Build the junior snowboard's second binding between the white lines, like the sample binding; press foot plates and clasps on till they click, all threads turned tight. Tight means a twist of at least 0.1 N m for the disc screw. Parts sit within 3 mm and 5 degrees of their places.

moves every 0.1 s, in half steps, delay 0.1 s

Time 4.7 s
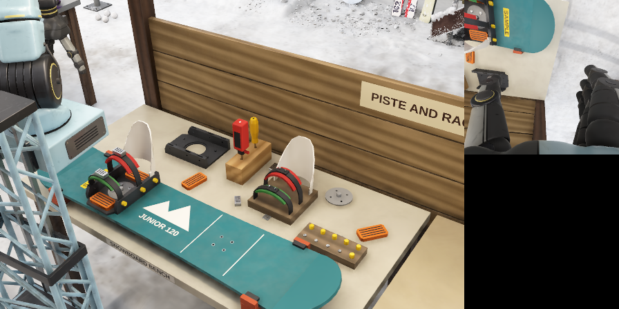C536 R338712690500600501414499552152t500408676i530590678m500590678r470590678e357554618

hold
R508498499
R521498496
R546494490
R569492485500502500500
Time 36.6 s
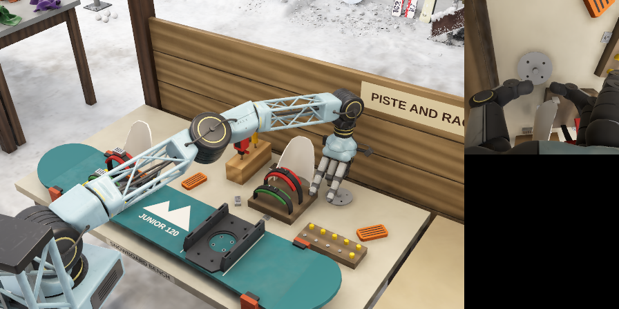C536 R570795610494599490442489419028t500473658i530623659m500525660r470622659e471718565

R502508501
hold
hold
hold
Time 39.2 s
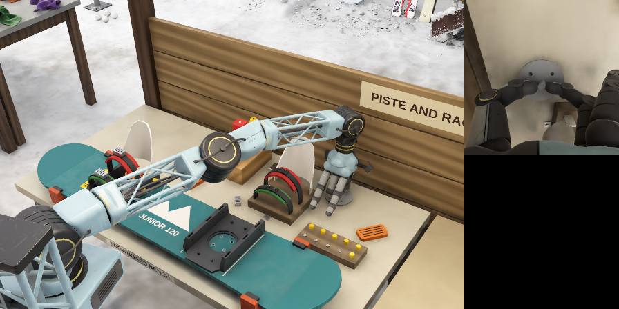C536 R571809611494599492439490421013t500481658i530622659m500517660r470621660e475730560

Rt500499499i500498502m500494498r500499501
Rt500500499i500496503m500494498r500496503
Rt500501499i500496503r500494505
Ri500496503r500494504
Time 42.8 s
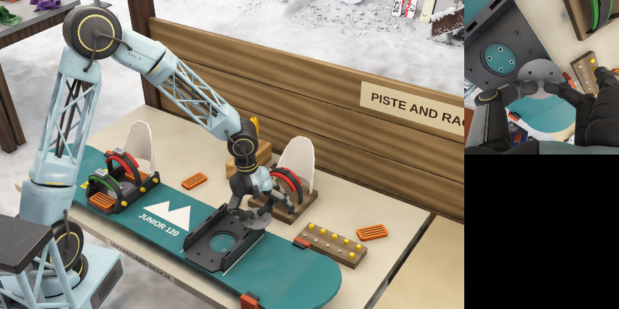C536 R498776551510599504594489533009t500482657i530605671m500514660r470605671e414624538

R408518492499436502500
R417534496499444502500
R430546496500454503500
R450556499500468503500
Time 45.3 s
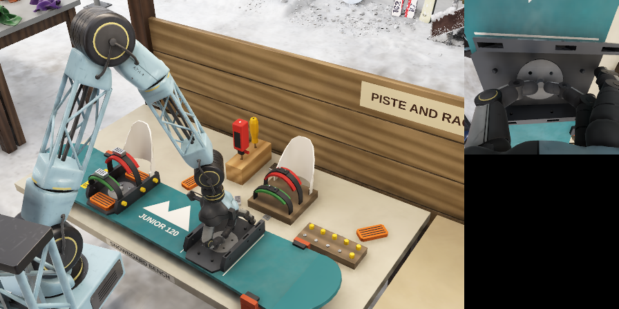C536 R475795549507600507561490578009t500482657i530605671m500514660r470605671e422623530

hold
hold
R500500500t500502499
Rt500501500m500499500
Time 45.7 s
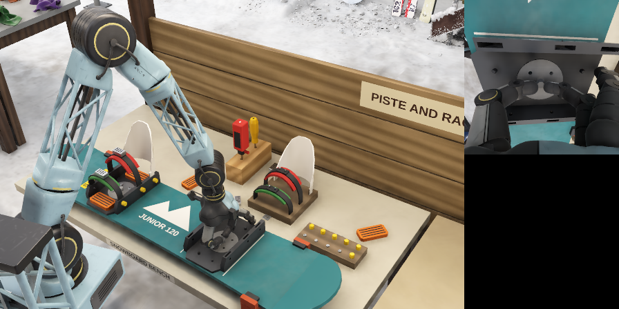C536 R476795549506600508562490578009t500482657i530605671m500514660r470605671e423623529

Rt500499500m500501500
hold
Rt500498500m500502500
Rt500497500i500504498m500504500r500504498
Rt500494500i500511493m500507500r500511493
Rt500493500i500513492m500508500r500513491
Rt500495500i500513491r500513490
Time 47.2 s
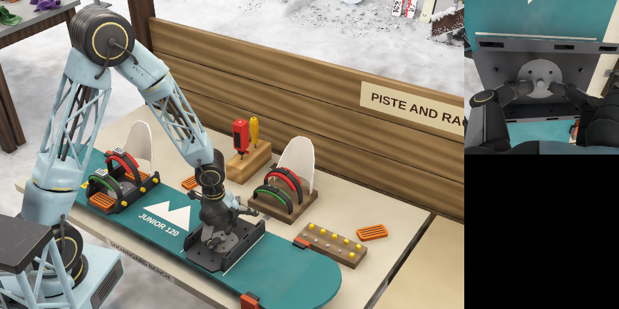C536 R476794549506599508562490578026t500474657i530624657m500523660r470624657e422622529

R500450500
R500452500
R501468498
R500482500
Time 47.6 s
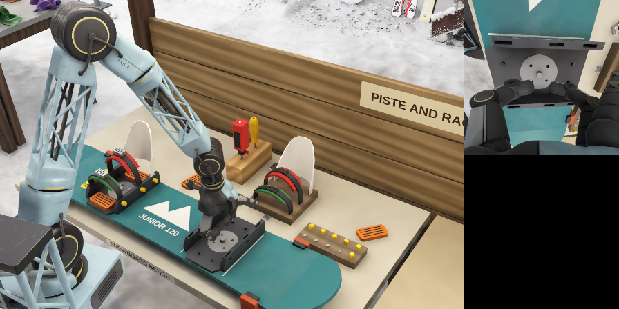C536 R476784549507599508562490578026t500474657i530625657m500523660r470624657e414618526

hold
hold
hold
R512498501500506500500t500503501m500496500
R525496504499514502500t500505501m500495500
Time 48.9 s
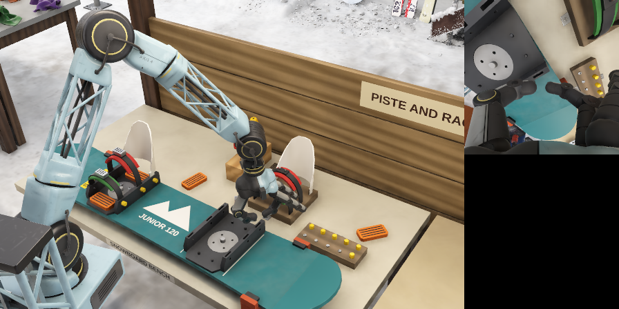C536 R507780555506600502597493525015t500479657i530624657m500517660r470623658e421630544

R607550519500562500500e566594574
R596562516500556500500
R579566513500548500500
R558562510501536498500
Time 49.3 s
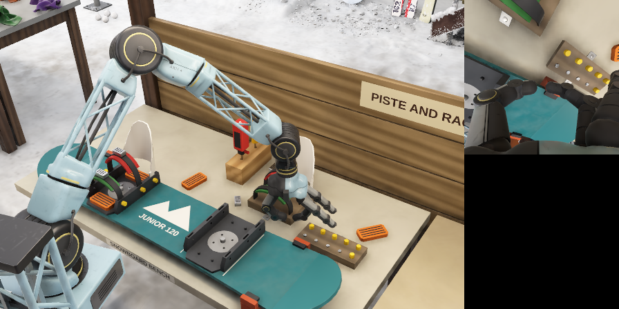C536 R528789559505600498598495480015t500480658i530625657m500518660r470625657e434648559

R538548507501522498500
R520532503501512498500
R509518502
hold
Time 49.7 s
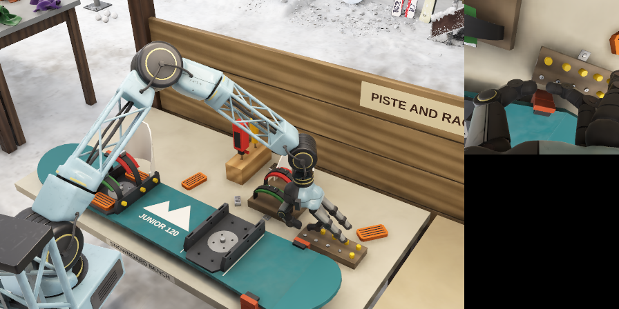C536 R538799561504600498593496462015t500480658i530625657m500518660r470625657e443661564

R498502499501500498500
R498500499
hold
hold
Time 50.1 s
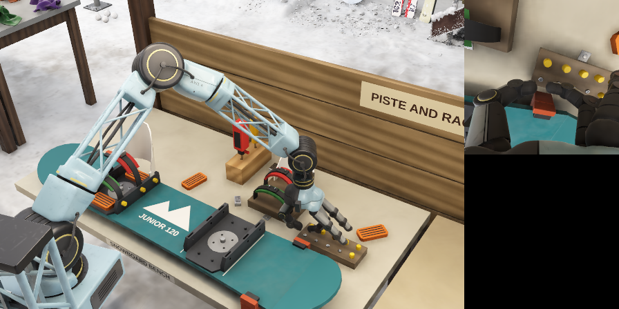C536 R538800561505600498592495462015t500480658i530625657m500518660r470625657e443661564

R501506498
R501516498
R501524496
R500526497
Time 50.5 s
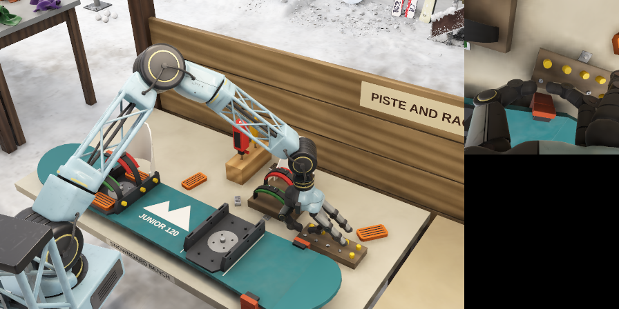C536 R538803561505600498592495462015t500480658i530625657m500518660r470625657e444662564

R500520497
R499512502
hold
R499502502
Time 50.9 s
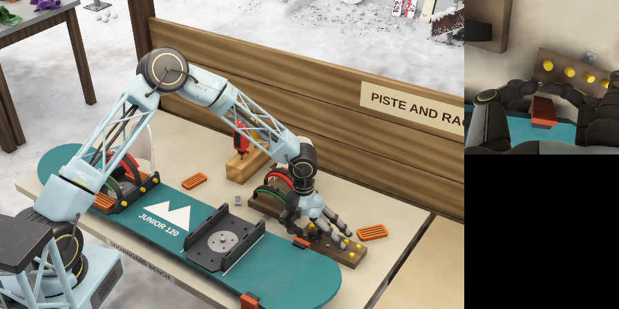C536 R538806560505600498592495462014t500480657i530625657m500518660r470625657e446664564

hold
Rt500499501
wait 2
Rt500501501m500498500
Rt500504501m500495500
hold
Rt500504501m500495500
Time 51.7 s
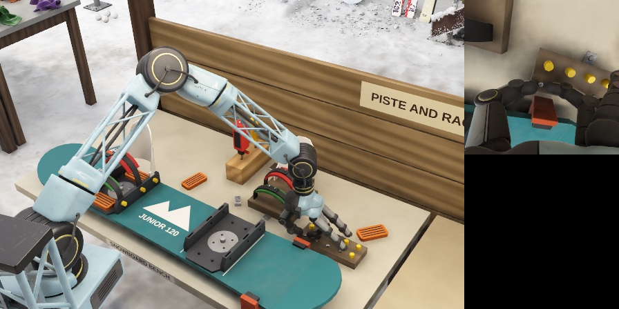C536 R538806560505600498592495462010t500482657i530625657m500515660r470625657e446664564

Rt500504500m500495500
Rm500495500
Rt500499500m500499500
Rt500500499i500497503m500497498r500497503
Ri500493506r500493506
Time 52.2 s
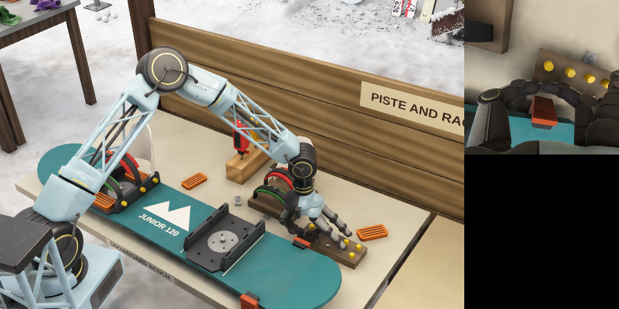C536 R538806560505600498592495462004t500485658i530625657m500511661r470625657e446664564

Rt500502499i500493506m500496498
Ri500492506m500497499r500494505
R500500500i500492506r500494504
R500496500i500492505r500494504
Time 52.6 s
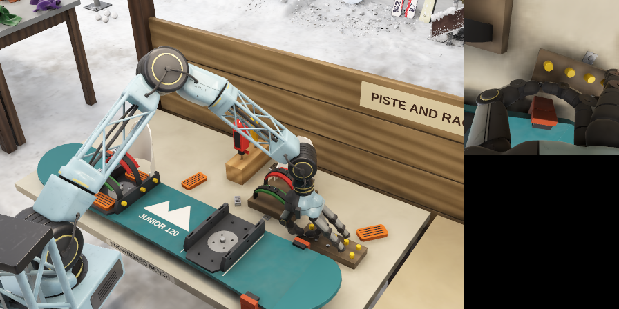C536 R538806560505600498592495462004t500484657i530618663m500511660r470618662e446664564

R500490500i500493505
R500484500r500493505
R500478500
R500474500
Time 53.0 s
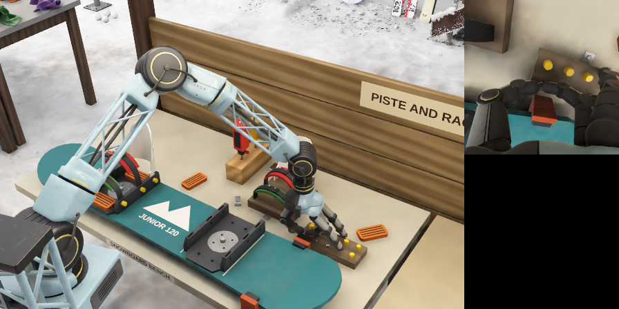C536 R538804560505600498592495462003t500484658i530610668m500511660r470613666e445663564

R500476500
R500484500
R501492498
hold
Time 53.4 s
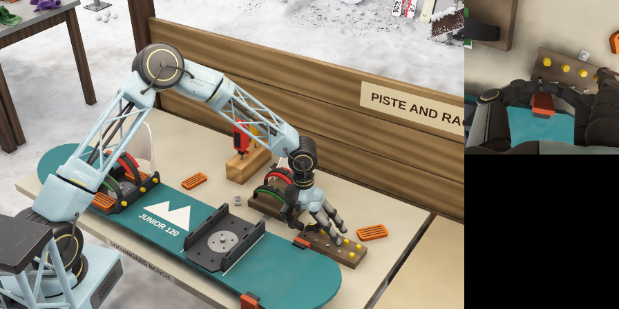C536 R538800560505600498592495462003t500484658i530609669m500511660r470609669e443660564

hold
hold
R491490498500496500500
R480480497500488500500e480478497
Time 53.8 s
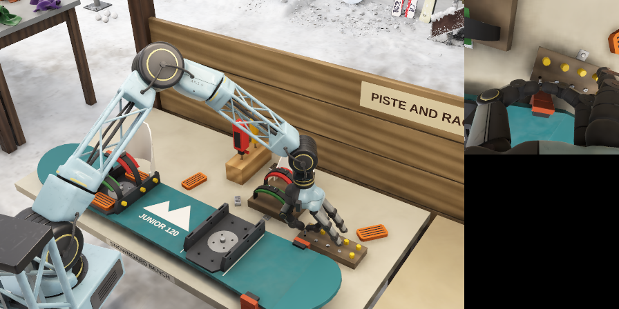C536 R538799560505600498592495462003t500484658i530609669m500511660r470609669e443660563

R462460493500476497500
R445448490498464499500
R426434488500452500500
R414430484500444500500e428410452
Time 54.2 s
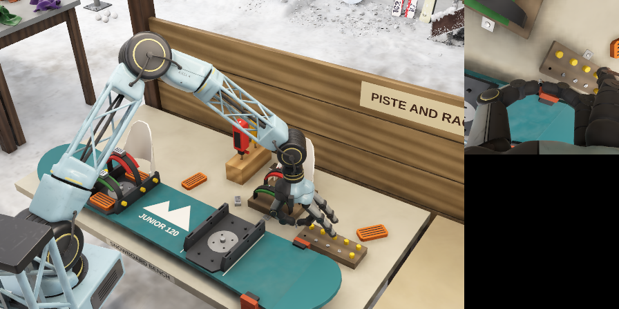C536 R529791559506600499598494480003t500484658i530609669m500511660r470609669e437651560

R405436482500438497500e423410446
R399446483500434497500e426414435
R396464480500430500500
R393482478500430500500
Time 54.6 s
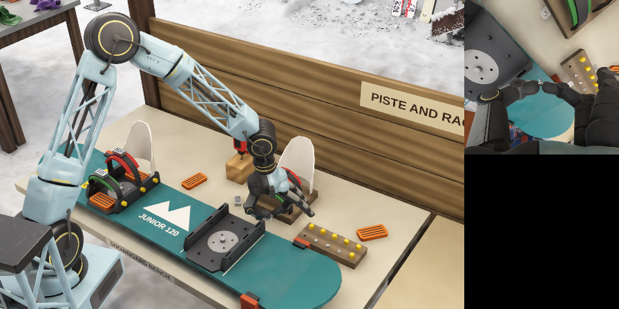C536 R513780556509600502598491519003t500484658i530609669m500511660r470609669e422633548

R396504480500432500500
R401522481500436500500
R418534485500446500500
R437538489502458501500
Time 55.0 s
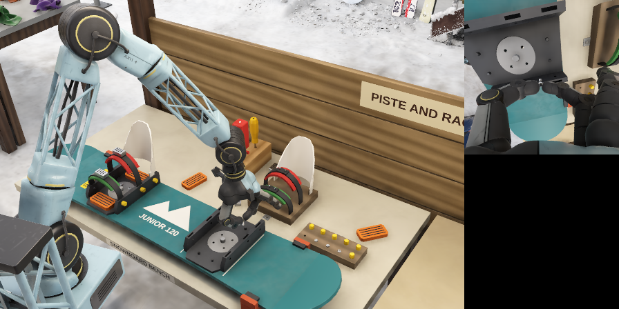C536 R489781551508599506574490566003t500484658i530609669m500511660r470609669e415621533

R459532494502474501500
R478524496502486501500
R493514499
R498508499
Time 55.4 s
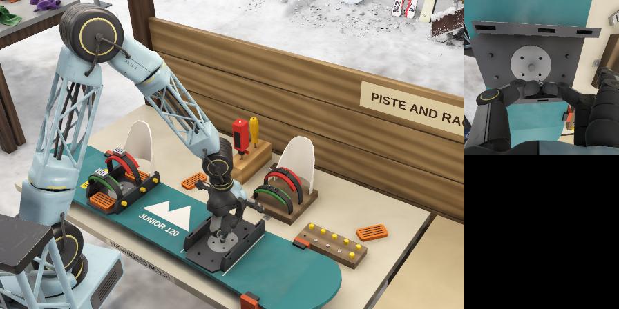C536 R482787550507599509562489578003t500484658i530609669m500511660r470609669e417620529

hold
hold
hold
R500504500
R500510500
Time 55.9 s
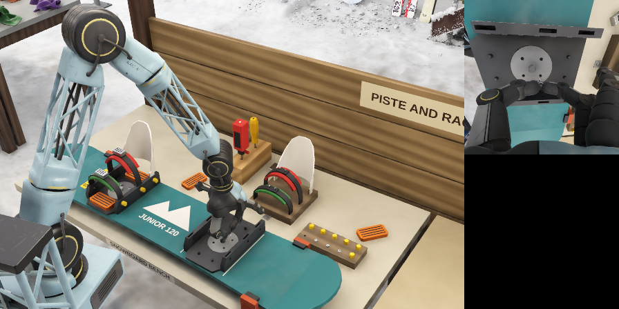C536 R482787550507599509562489578003t500484658i530609669m500511660r470609669e418621529

R501516498
R503520500
R503520500
R500518500
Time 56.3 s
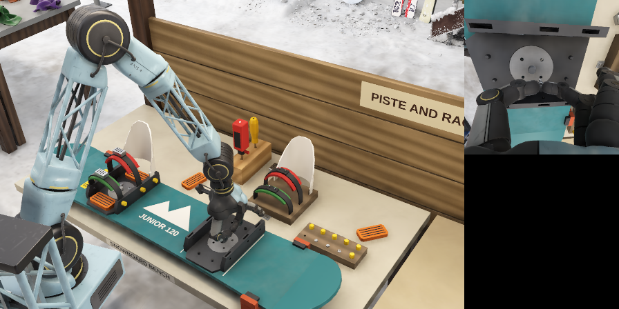C536 R482790549507599509562489578003t500484658i530609669m500511660r470609669e421622530

R500514500
R500512500
R500508500
R497508500
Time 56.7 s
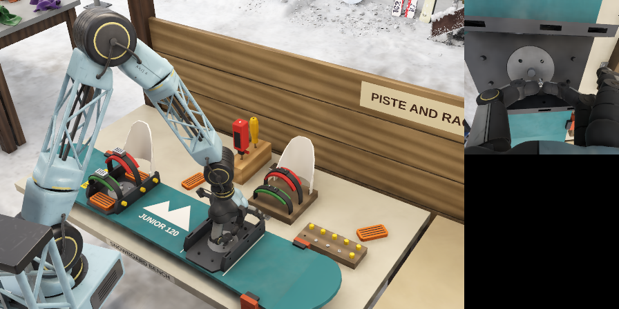C536 R482793550507599509562489578004t500484657i530609669m500511660r470609669e423624531

hold
hold
hold
R498502499
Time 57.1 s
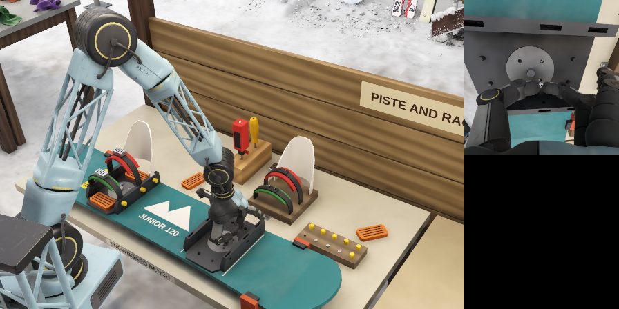C536 R482793550507599509562489578004t500484657i530609669m500511659r470609669e424624530

R498498499
R500490500
R499484502
R499480502
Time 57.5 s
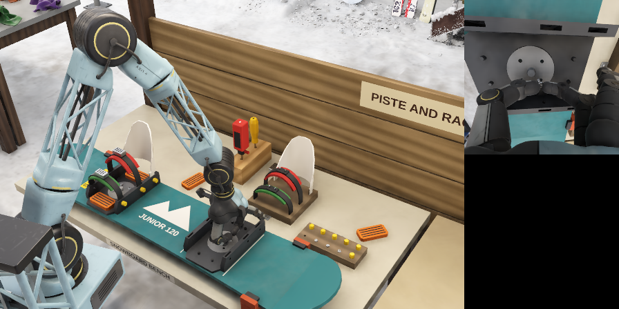C536 R482793549507599509562489578003t500485657i530609669m500511660r470609669e423623530

R500482500
R501488498
R500492500
hold
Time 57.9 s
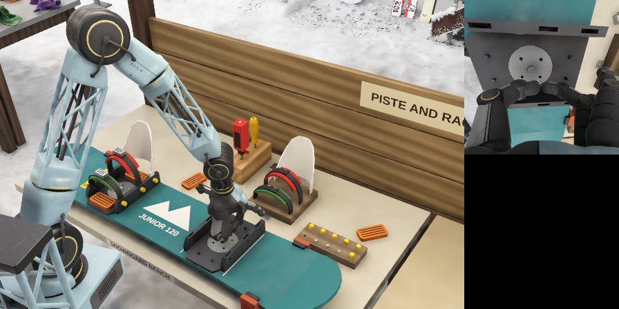C536 R482789550507599509562489578003t500485657i530609669m500511660r470609669e420622529

hold
hold
R502504501
R502508504
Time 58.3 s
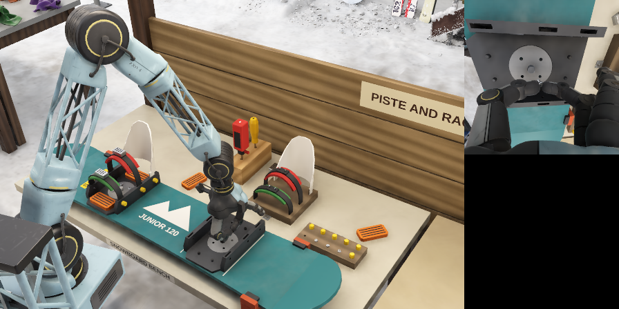C536 R482789550507599509562489578003t500485657i530609669m500511660r470609669e420621529

R504512505
R504514505
R502514504
R500514503
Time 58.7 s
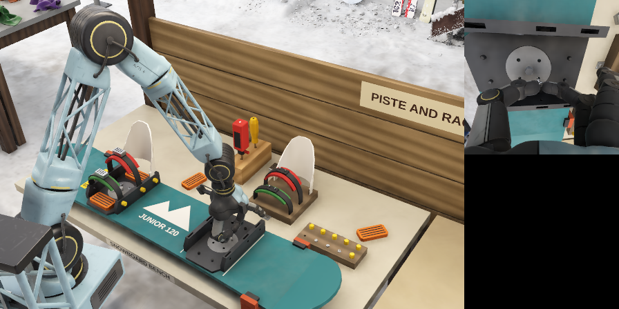C536 R483791551507599508562489578003t500485657i530609669m500511660r470609669e421623530

R500510500
R501506498
R500502500
hold
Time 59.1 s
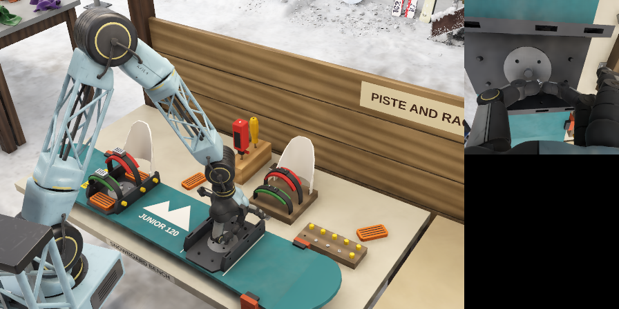C536 R483793551507599509562489578003t500485657i530609669m500511660r470609669e423624531

hold
hold
R500502500
R500506500
R498508499
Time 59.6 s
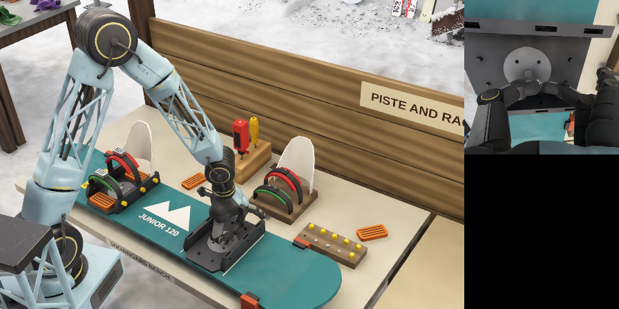C536 R483793551507599509562489578003t500485657i530609669m500511660r470609669e424624531

R497508498
R496506495
R496506495
hold
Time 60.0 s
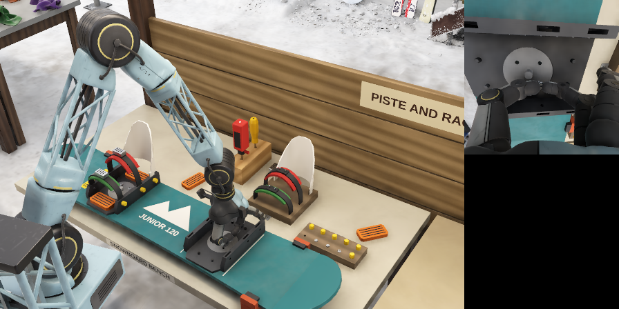C536 R482795550507599509562489578003t500485657i530609669m500511660r470609669e425625531

hold
hold
Rt500501500r500499500
Rm500499500
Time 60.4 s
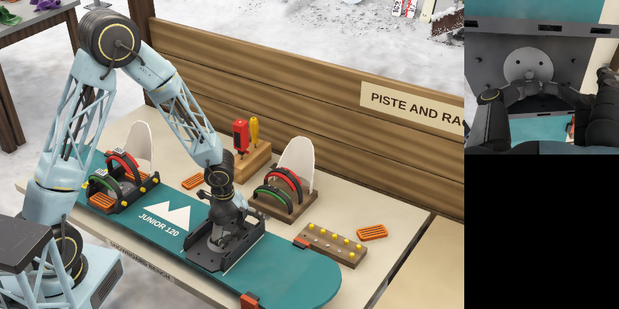C536 R482795550507599509562489578003t500485657i530609669m500511660r470609669e425625531

Rt500499500m500501500r500501500
Rr500501500
Rt500498500m500501500
R500500500t500498500m500502500
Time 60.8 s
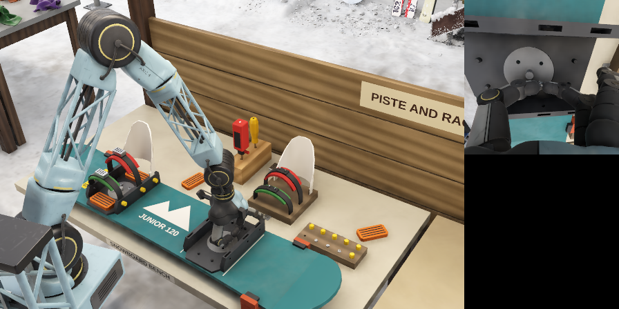C536 R482795550507599509562489578004t500484657i530609669m500512660r470610669e425625531

Rt500496500m500504500
Rt500494500i500505496m500508500r500505496
Rt500496500i500510493r500510492
Ri500513491m500504500r500512490
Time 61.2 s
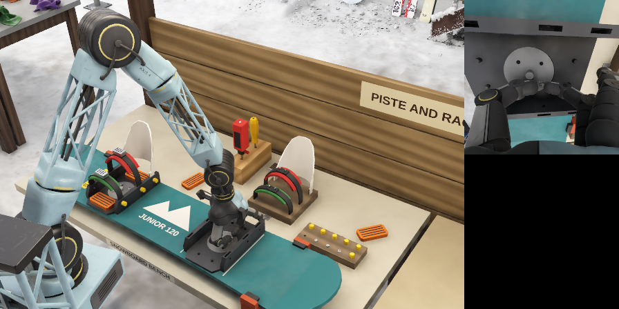C536 R482795550507599509562489578011t500481657i530609669m500515660r470609669e425625531

Ri500511492r500511492
Ri500507494r500507495
Rr500504497
R500496500
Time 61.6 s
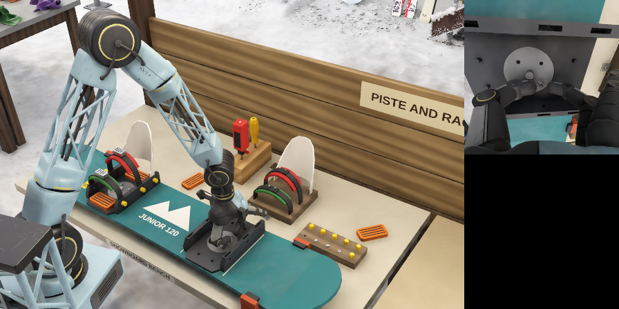C536 R482795550507599509562489578017t500479657i530623659m500519660r470623658e425625531

R503490500t500500501i500504496r500501499e487498507
R510474500499496502500r500502498e479492504
R520460500499490502500t500501501i500504496m500499500
R544450499500480500500t500502499i500502498m500497498r500501499
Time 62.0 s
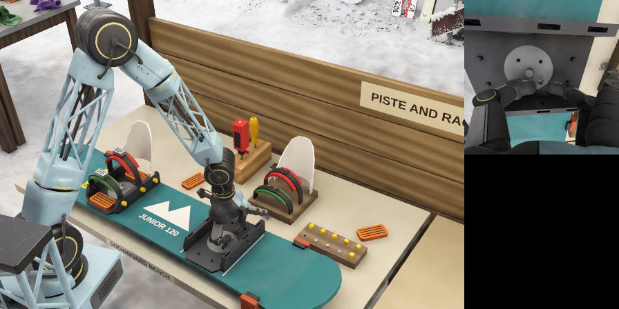C536 R483793550506599509561489578018t500478658i530621660m500519660r470623659e423624532

R568450497500472500500t500501500i500503497m500499500r500502498
R594462497497462500500i500503497r500503497
R612478496496454502500
R626498497497446500500i500503497r500504496
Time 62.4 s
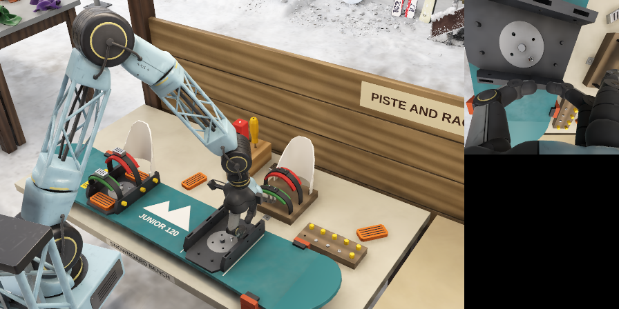C536 R495783550505600509546490588015t500479658i530620661m500518660r470622660e424623528

R632514496499444502500e596556501
R632526496499444502500i500503497e600566502
R632532496498444499500i500503497r500504496e600570499
R629536496500446497500i500503497r500503497
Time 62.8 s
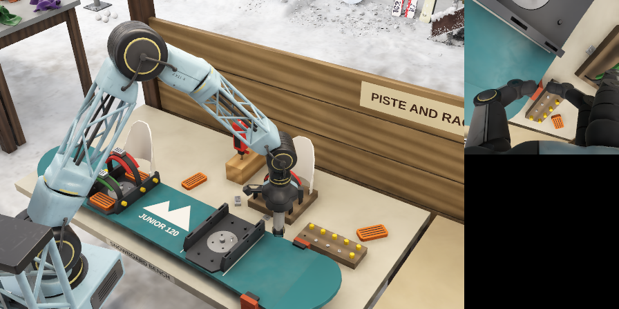C536 R521785549500600507508493599016t500479658i530619662m500518660r470622660e443634528

R619540496500450497500i500503497
R601544497498458499500i500503497
R578542500500466497500
R551536499500478497500i500505496
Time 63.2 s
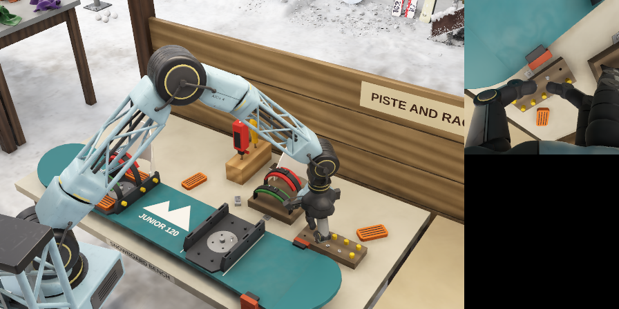C536 R546793549497600505473494596016t500479658i530616664m500518660r470621660e461649527

R528526499500488497500i500506495r500503497
R510516500
R502506501i500505496
R497502500501500498500i500505496r500503497
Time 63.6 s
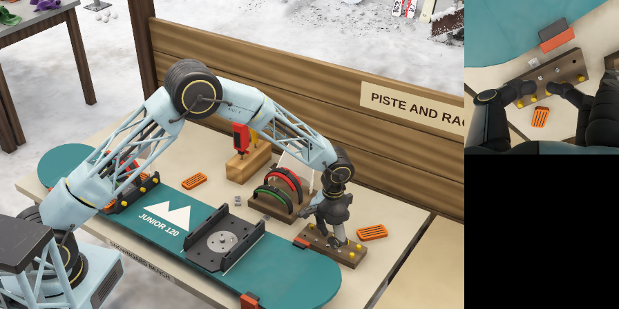C536 R553799548497600504462495592016t500479658i530618663m500518660r470620661e468657526

Ri500505496
Ri500504497
R500500500r500503497
R500502500
